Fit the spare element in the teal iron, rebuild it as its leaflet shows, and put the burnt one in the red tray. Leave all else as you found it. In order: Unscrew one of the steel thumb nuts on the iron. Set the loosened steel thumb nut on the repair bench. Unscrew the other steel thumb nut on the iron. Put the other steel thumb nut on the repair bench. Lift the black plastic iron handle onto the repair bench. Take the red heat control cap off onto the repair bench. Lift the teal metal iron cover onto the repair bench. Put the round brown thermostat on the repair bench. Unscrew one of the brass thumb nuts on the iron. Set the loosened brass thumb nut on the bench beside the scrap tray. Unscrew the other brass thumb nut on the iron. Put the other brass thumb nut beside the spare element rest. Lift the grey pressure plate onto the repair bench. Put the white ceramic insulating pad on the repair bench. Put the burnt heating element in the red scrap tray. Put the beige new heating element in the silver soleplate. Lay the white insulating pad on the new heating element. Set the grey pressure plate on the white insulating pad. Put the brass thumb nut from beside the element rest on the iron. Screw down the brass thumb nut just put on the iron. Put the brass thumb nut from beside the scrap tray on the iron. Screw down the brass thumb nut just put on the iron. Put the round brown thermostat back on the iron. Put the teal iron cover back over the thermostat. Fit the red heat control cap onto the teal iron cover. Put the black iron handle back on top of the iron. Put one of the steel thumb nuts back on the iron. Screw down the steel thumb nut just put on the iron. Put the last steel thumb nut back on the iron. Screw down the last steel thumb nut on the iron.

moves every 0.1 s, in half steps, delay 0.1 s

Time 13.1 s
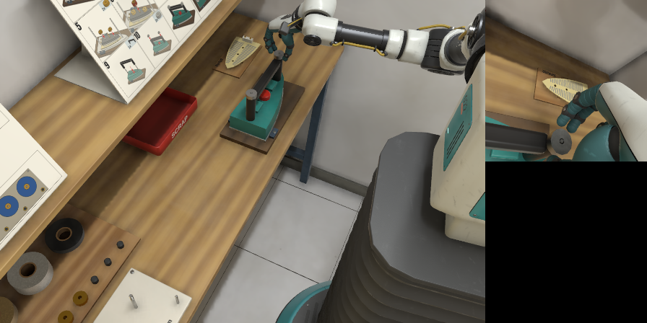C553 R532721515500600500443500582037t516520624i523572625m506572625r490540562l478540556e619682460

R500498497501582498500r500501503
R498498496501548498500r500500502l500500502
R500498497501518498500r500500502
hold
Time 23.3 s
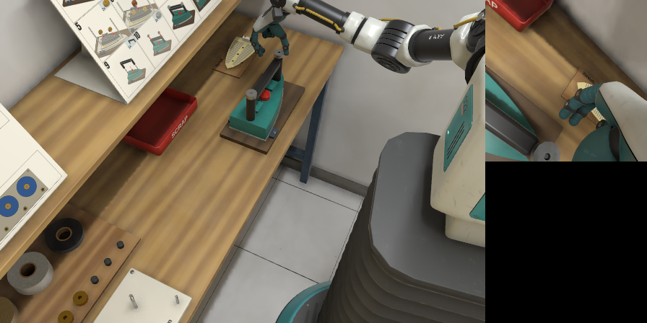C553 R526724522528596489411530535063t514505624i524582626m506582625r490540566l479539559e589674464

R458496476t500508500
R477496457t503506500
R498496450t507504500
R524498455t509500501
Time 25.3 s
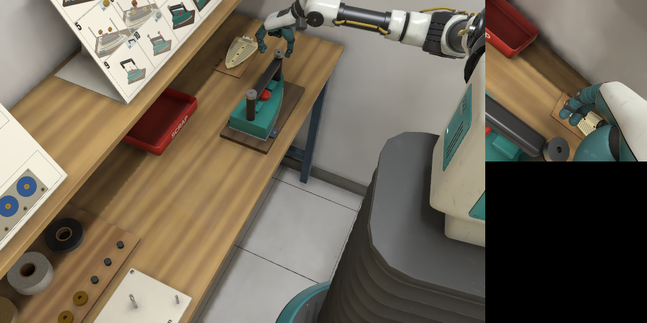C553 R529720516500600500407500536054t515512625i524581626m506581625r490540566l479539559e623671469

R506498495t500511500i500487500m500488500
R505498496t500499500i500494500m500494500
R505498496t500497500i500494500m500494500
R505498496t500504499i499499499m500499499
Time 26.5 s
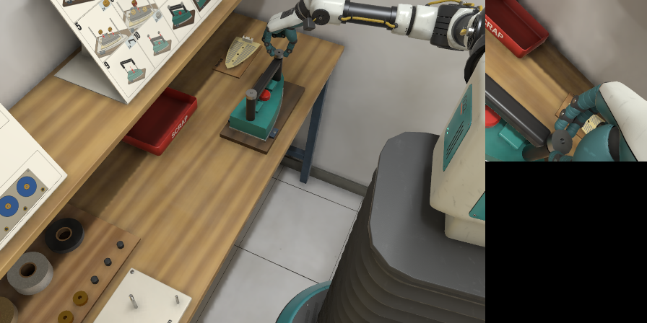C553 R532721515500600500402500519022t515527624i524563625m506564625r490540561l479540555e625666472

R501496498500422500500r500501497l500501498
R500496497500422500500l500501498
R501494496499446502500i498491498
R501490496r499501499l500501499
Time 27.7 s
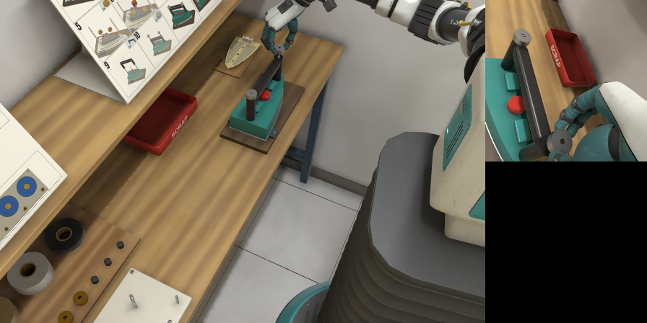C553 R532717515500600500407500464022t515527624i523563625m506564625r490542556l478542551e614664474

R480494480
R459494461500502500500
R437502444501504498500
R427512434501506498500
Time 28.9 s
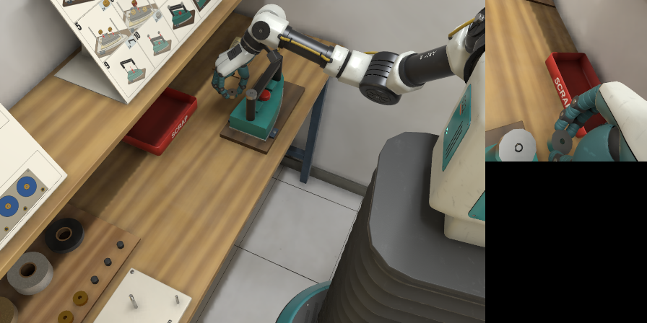C553 R496732480502600499403501475022t515527624i523563625m506564625r490542556l478542551e585688446

R477554407502512501500
R492556408502514501500
R503558410502516501500
R511562413502516501500t500514496r500501499
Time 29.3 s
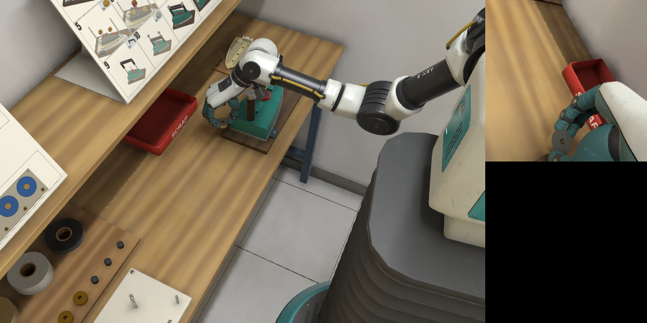C553 R493744462501600500401501484022t515527624i523563625m506564625r490542556l478542551e586696430

R513566430500516503500
R509566452500514503500
R507556475
R503540490
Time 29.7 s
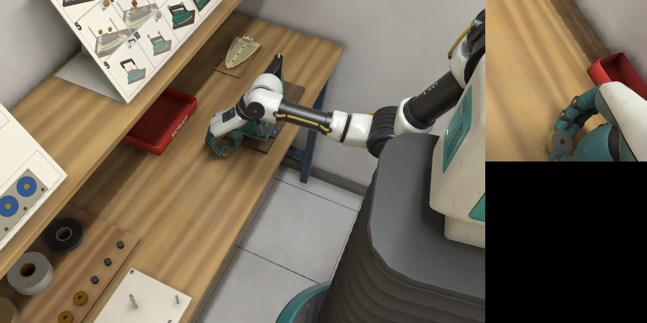C553 R495757451500600500400500493022t515527624i523563625m506564625r490543556l478542551e589700419

R501518498
hold
hold
R501498498
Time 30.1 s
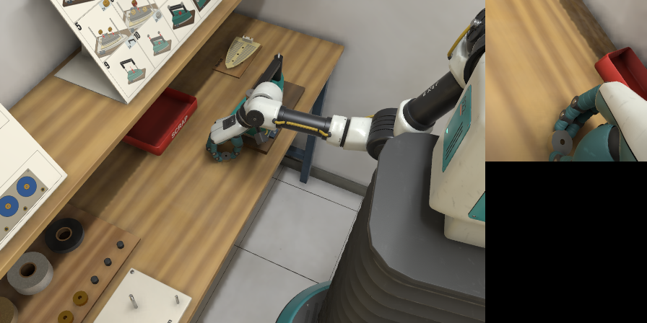C553 R495760451500600500400500493022t515527624i523563625m506564625r490543556l478542551e588700418

hold
Rt500508499i500496499m500496499
Rt501500500i500500501m500499500
Rt500498500i500502500m500502500
Rt500496500i499504500m500504500
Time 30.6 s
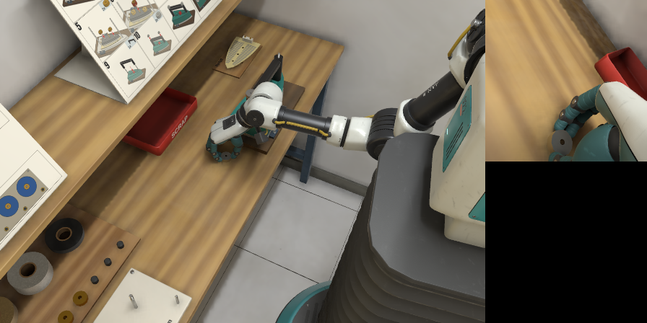C553 R495760451500600500400500493025t515525624i524564626m506565625r490543556l478542551e588700419

Rt500492500i500511499m500510500r500499502l500499501
Ri500511499r500497503l500500503
Rt500497500i500507500r500498506l500499504
Ri500502500r500499504
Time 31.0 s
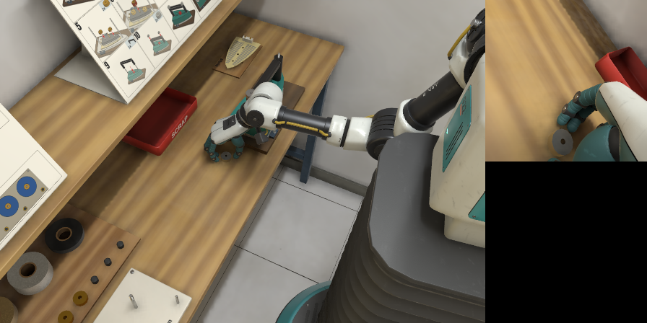C553 R495760451500600500400500493041t515518624i524574625m506574625r490541558l478541553e588700419

R500484497500502500500r500500503l501498505
R500466497r500500502l501498503
R503442502501514498500r500500502l501499503
R510424513503532500500r500500502l500500502
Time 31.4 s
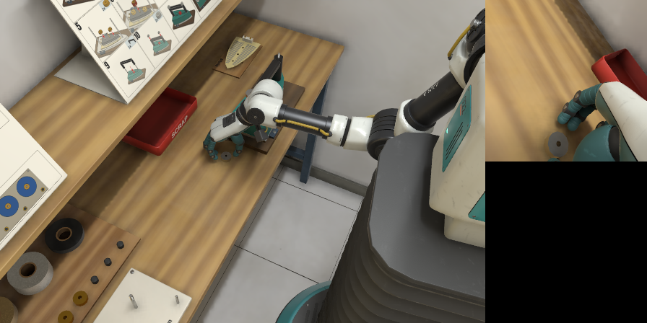C553 R495755452500600500400500496041t515519624i523575625m506575625r490540563l479539558e589700418

R519410522504550498500r500500502
R523404530504558498500r500500502
R525400539504562498500r500500502
R530404546503566500500
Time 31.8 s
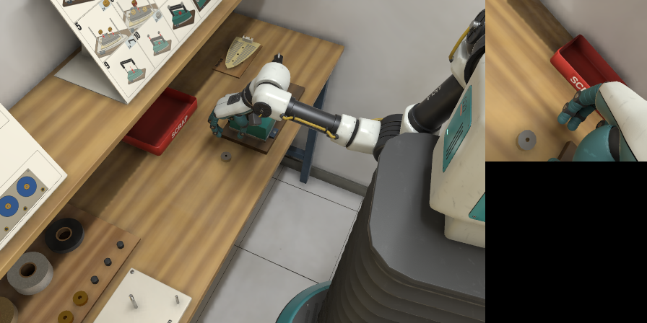C553 R499737458501600502405501533041t515519624i523575625m506575625r490540565l478539560e592702415

R532406554502570501500
R532410560502574501500
R536422558502574501500
R544442548499570502500
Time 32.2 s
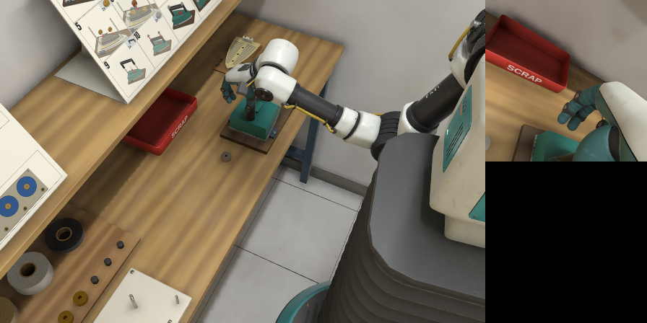C553 R506720469501600502432499573041t515519624i523575625m506575625r490540566l478539560e590701418

R541468536497560500500
R527494521497542500500
R512516507498524499500
R504528501500510500500
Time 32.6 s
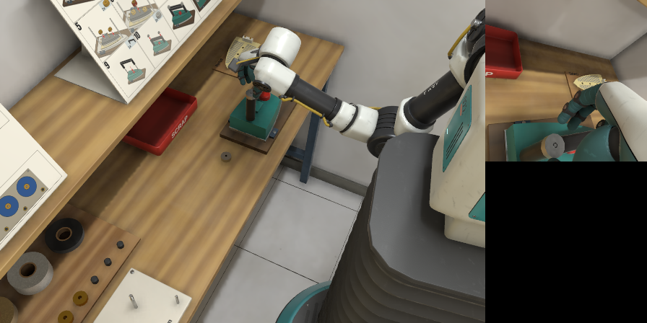C553 R512718474500600500458500591041t515519624i523575625m506575625r490540566l478539560e589700420

R501526498
R501514498
hold
hold
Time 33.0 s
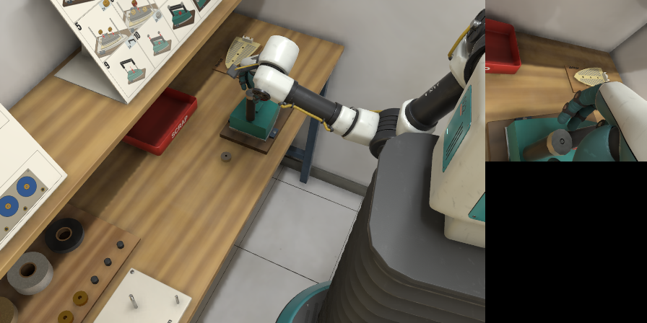C553 R512722474500600500459500591041t515519624i523575625m506575625r490540566l478539560e590701419

hold
R501496498500498500500t500511500i500489500m500489500
R501498498t501506499i500498500m500497499
R501498498501496498500t500503500i500497500m500496500
R500498497501496498500t500499500i500497500m500498500
R500496497500492500500t501508499i500494499m500494499r500500499l501500499
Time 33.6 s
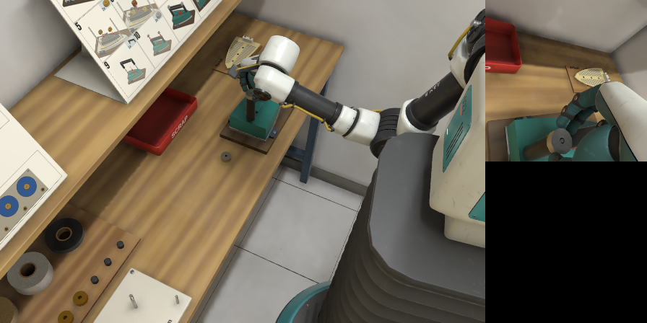C553 R512722474500600500458500591031t515524624i524570625m506569625r490540566l478539560e591701419

R500496497500484500500t501517496i499490498m500491497r500500497l501500497
R501496498500458500500t502523493i499490497m499490496
R501496498500432500500t501517495i499493498m499493498r500500497
R500496500499416502500t501518495i499491498m500493498r500500497l500500498
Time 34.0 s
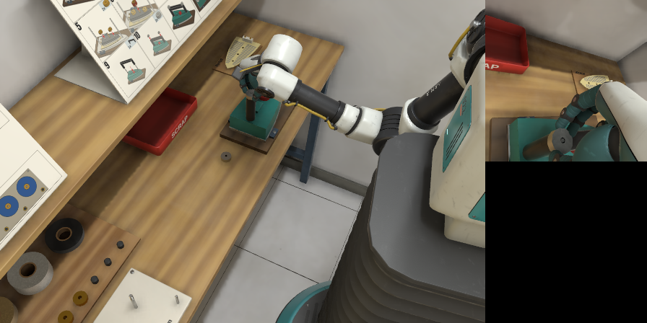C553 R512722474501600500441500580022t516528624i524565625m506564624r490540563l479539557e596701424

R498496499499414502500t501519494i499490497m500492497l500500498
R500496497499412502500t501520493r500500497l501501498
R500496497500416500500t501522493i499489497m500491497r500500497l501501498
R500496497499444502500i498489497l500501498
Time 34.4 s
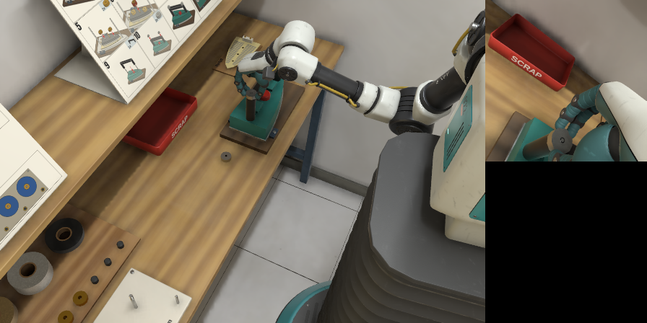C553 R512722474501600500406500534021t516528624i524565625m506564624r490540560l479540555e606696440

R500496497499476502500r500501497l500500498
hold
Rl500501498
R500496497
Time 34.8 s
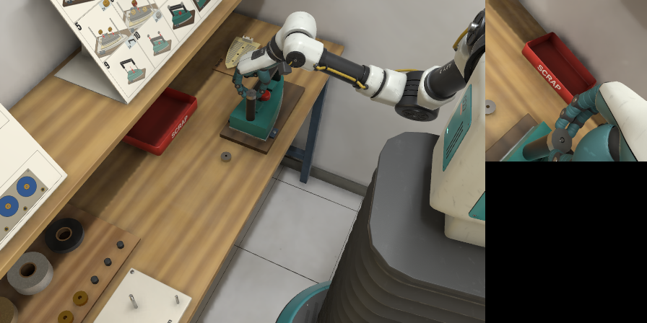C553 R512722474500600500401500517021t516528624i523565625m506564625r491541557l479540552e608694444

Rt500511497i499494498m500495498l500500499
R498496496t501500500i501500500m500499500l500499501
Rt500498500i500502500m500502500
Rt500496500i500504500m500504500
Rt500491500i499511500m500512500r500499502l500500502
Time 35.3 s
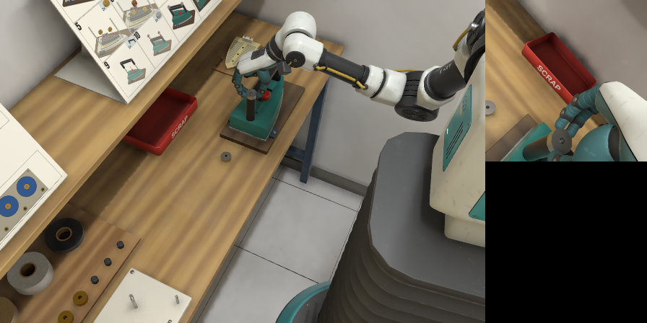C553 R512722474500600500402500517024t516526624i524566625m506564625r491541557l478540552e608694443

Rt500483500i500515500m500519500r500500504l501498503
Rt499487500m500514500r500499503l501499505
Rt499493500m500507500r500500506
Rl500500503
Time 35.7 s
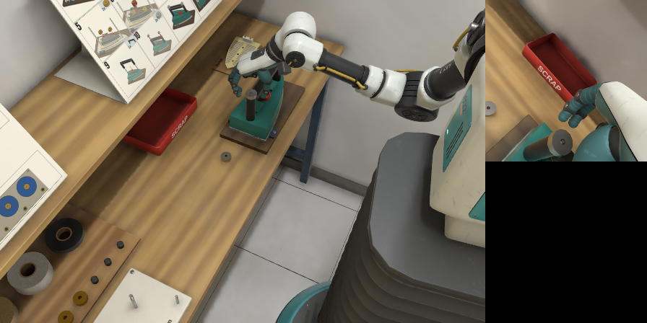C553 R512721474500600500401500517056t515511624i524581625m506582625r491540560l479539556e608694443

hold
R498496499501500498500t500501500r499500502l500500502
R496494499500500497500
R493496500499500494500
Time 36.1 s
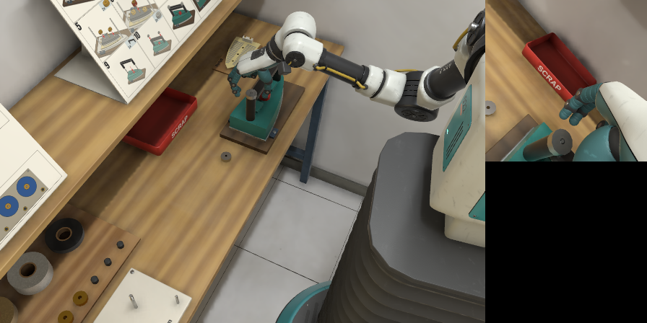C553 R512721474501600500401501517056t515511624i524582625m506582625r490540565l479539559e607694443

R491498498498500489500r500500501
R491502498498500483500
R490504500497500478500
R490506500497500475500
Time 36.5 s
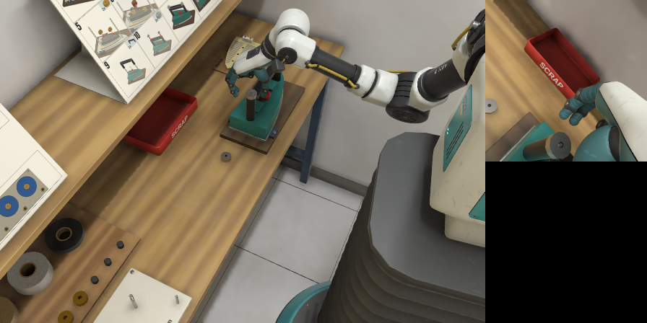C553 R511722474507600499402507517056t515511624i524582625m506582625r490540566l479539559e601694442

R490506500497500475500
R491506498497500478500
R494504498496500482500
R491502508498500489500
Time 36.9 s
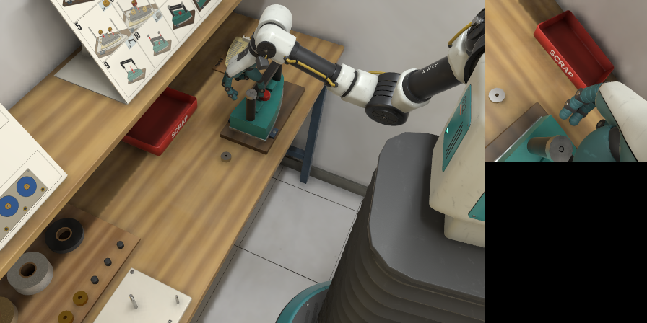C553 R509724475525597496405526517056t515511624i524582625m506582625r490540566l479539559e587692439

R483500525499500494500
R473496529
R461494521
R454494500t500505500
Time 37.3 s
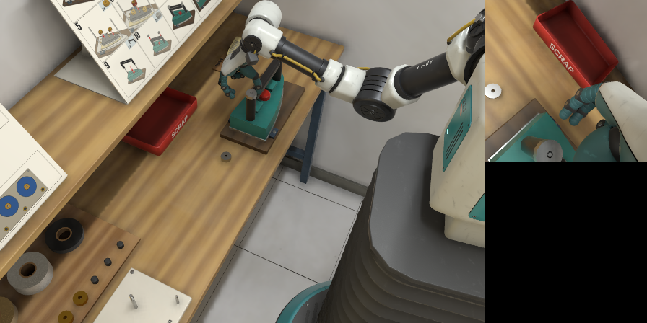C553 R506724479529595495406530517060t514507624i524582625m506582625r490540566l479539559e580689441

R459496478t502505500
R475496461t504505500
R498498450t506504500
R519498452t509501501
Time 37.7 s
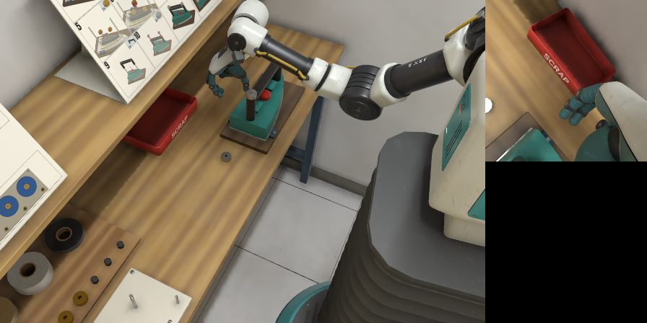C553 R499724476529596495406530516052t509515623i524582625m506582625r490540566l479539559e575688436

R540498470t508497501
R546498492t505493501
R544498518t501493500
R525498534t498494500
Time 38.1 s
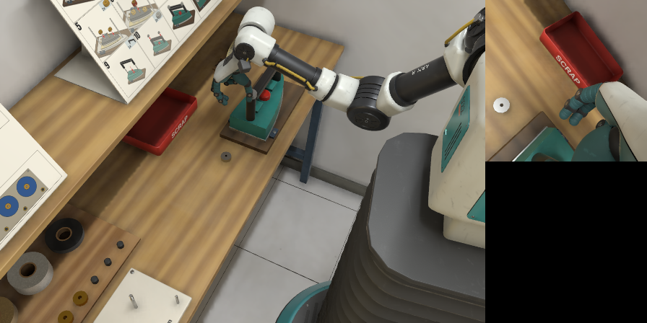C553 R505724472529596495406529516053t520514624i524582625m506582625r490540566l479539559e582692436

R504498541t496496500
R481496535t494499500
R463494525t493503500
R456494502t494507500
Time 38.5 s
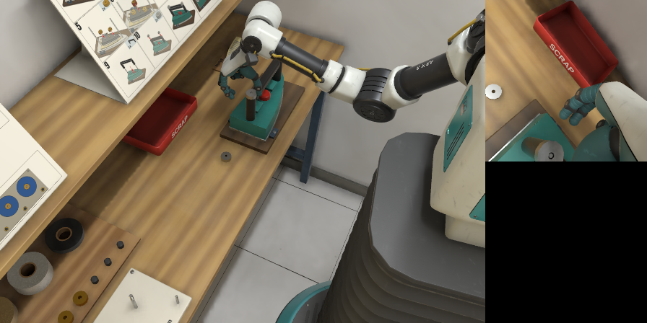C553 R506724479529595495406530517063t517504624i524582625m506582625r490540566l479539559e580689441

R459494478t498509500
R472496461t502509500
R492496451t505508501
R518498453t509504501
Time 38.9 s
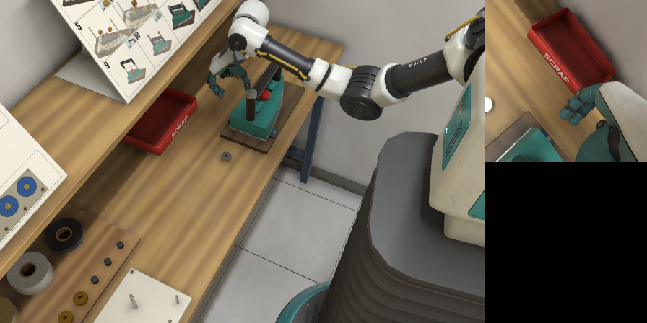C553 R499724477529596495406530516053t506514623i524582625m506582625r490540566l479539559e575688436

R540498467t510498501
R547498491t508494501
R545500517t504489501
R529498535t500489501
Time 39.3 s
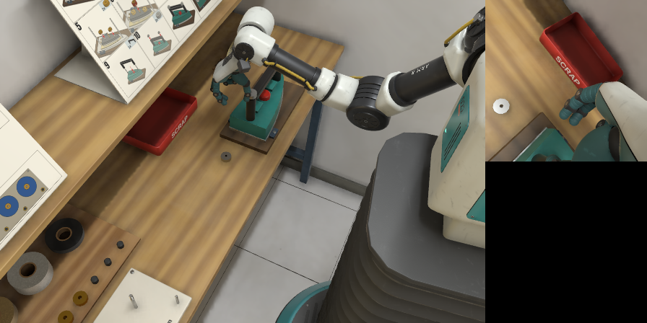C553 R505724471529596495406529516048t521519624i524582625m506582625r490540566l479539559e582692436

R506498545t495490500
R483496539t492495500
R463496525t491500499
R454496500t493505500
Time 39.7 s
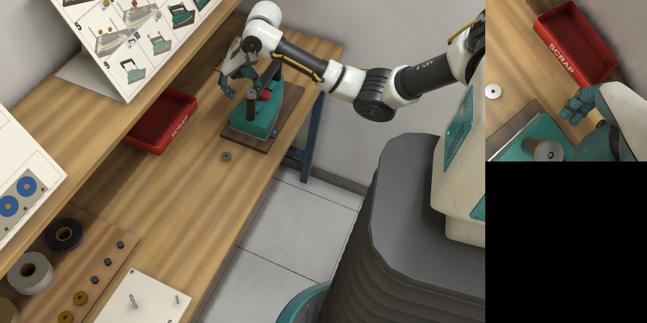C553 R506724479529595495406530517064t517504624i524582625m506582625r490540566l479539559e580689441

R458496476t497506500
R473494459t501508500
R495494451t506507500
R518496453t511505501
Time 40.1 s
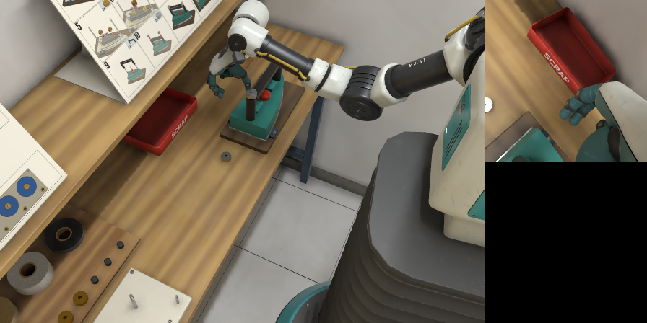C553 R499724477529596495406530516055t503512623i524582625m506582625r490540566l479539559e575688436

R538500466t515498502
R547500491t511492501
R549500515t506488501
R536498525t500489500
